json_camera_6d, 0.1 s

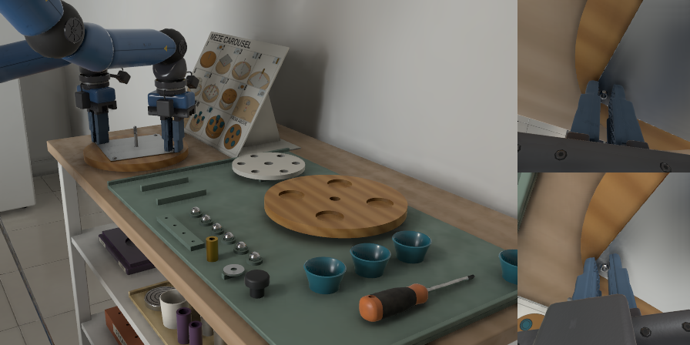R -194 -62 1341, 0 94 34, -96 -9 25, 14. L -377 -84 1397, 0 94 34, 70 25 -67, 14. Base. Camera 429, 0 -94 -34
{"right": {"position": [-0.194, -0.062, 1.341], "rotation": [-0.268, 0.326, -0.907, -0.964, -0.094, 0.250], "gripper": 0.014}, "left": {"position": [-0.377, -0.084, 1.397], "rotation": [0.717, -0.234, 0.657, 0.697, 0.245, -0.673], "gripper": 0.014}, "base": [0.000, 0.000, 0.000]}

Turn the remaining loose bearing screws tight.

{"right": {"position": [-0.194, -0.062, 1.342], "rotation": [0.030, 0.339, -0.940, -1.000, 0.006, -0.030], "gripper": 0.014}, "left": {"position": [-0.377, -0.083, 1.397], "rotation": [0.478, -0.295, 0.828, 0.879, 0.165, -0.448], "gripper": 0.014}, "base": [0.000, 0.000, 0.000]}
